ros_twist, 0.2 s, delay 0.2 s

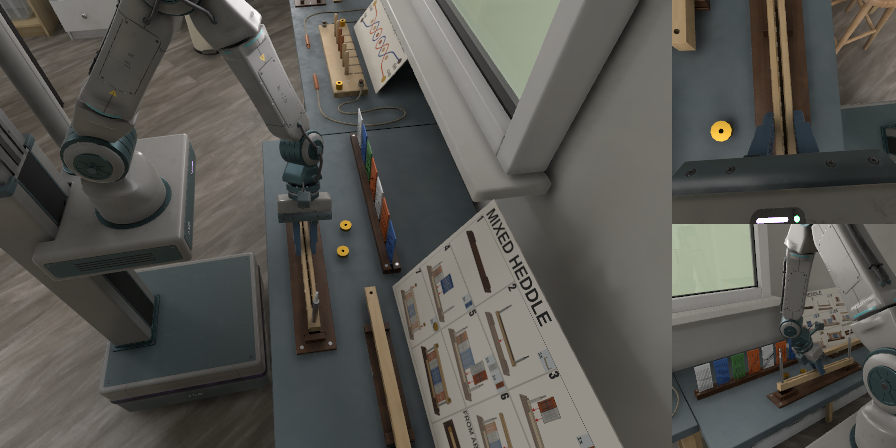R 425 -168 50, -9 -48 -87, -100 3 9, 22. Camera 409 -678 790, 10 60 -79, 98 -18 -1

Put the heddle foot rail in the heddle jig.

twist: {linear: {x: -0.010, y: -0.016, z: -0.014}, angular: {x: -0.05, y: 0.04, z: -0.02}}
gripper: {position: 0.000}
